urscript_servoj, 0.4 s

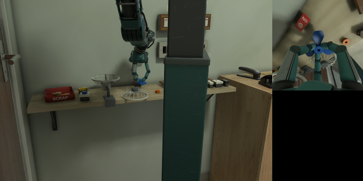R joints 90 30 60 31 -62 127, 129 -512 61, 0 -1 -100, -71 71 0, 20, tips 0 -15 152, 17 10 151, -17 10 152. Torso joints 756. Base. Camera -126 700 365, 21 -94 -28, -98 -21 -1
servoj([1.5714, 0.5175, 1.0387, 0.5401, -1.0821, 2.2114])
rq_move(221)
set_thumb([0.000, -0.015, 0.152])
set_index([0.017, 0.010, 0.151])
set_middle([-0.017, 0.010, 0.152])
set_torso([0.756])
set_base([0.000, 0.000, 0.0000])

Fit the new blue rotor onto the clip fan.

servoj([1.4564, 0.4176, 1.4736, 0.4509, -1.3501, 2.4474])
rq_move(247)
set_thumb([0.000, 0.009, 0.137])
set_index([-0.013, -0.008, 0.130])
set_middle([0.014, -0.008, 0.129])
set_base([0.000, 0.000, -0.0003])
